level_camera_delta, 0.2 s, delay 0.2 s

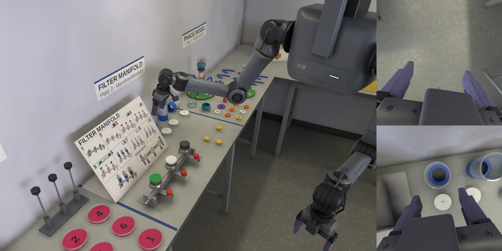R -165 768 1294, -26 96 12, 43 0 90, 71. L 411 842 564, 0 100 0, -65 0 76, 94. Base. Camera 904, 0 56 83, 100 0 0

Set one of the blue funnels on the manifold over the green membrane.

R458510523501504502500 L500500500 B500500500
